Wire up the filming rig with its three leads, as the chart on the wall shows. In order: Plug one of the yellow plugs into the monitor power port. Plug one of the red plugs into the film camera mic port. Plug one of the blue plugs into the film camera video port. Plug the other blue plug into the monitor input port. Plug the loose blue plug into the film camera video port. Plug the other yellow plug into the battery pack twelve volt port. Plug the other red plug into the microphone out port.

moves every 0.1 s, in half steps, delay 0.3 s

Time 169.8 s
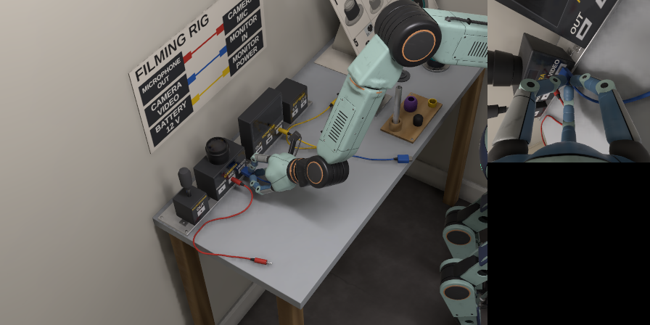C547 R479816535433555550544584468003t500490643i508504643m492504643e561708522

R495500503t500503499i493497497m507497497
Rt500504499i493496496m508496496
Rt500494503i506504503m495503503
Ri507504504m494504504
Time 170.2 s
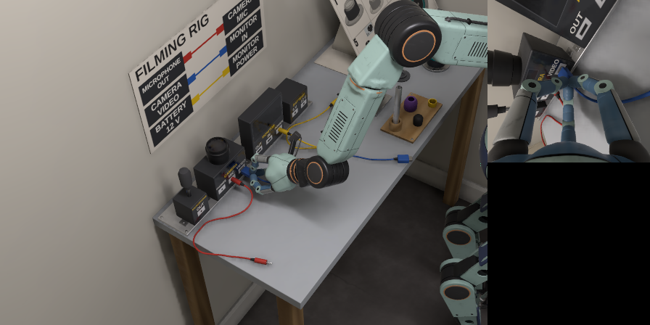C547 R479816535433555550544584468001t500492643i507504644m492504643e561708522

Rt500494503i507505505m493505505
Ri507503504
Rt500496501i505502501m491503503
R500500500i502501499m496501500
R502498499i500500499
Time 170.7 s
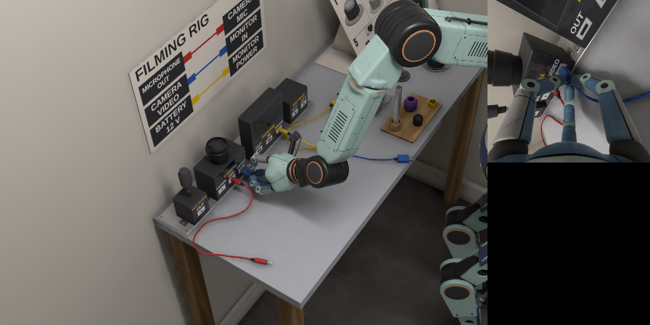C547 R478816535433555550544584468013t500486646i513508647m488508647e561708522

R503500498m501499499
Rt500501500i498499500m503498499
R502502499
R498502501i499499499
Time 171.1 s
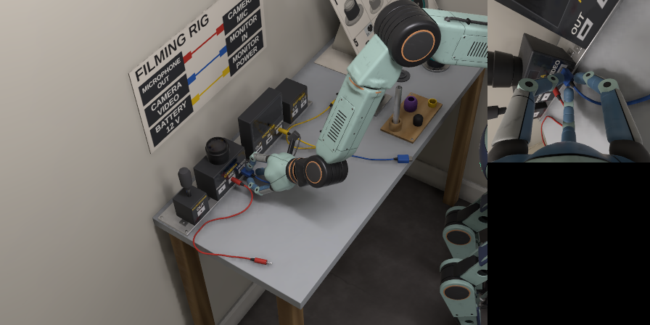C547 R478816535433555550544584468021t500483647i515509647m483510648e561708522

R497502502
R495502503
R493500504
R493498504
